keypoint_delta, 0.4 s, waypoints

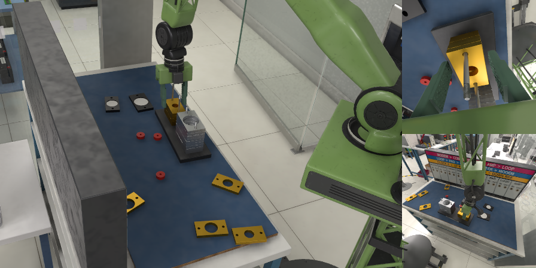R -7 896 1297, 6 99 -14, 93 0 36, 60. Base. Camera 973, 6 62 79, 100 -9 0

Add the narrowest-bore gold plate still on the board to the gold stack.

R500411500 B500500500
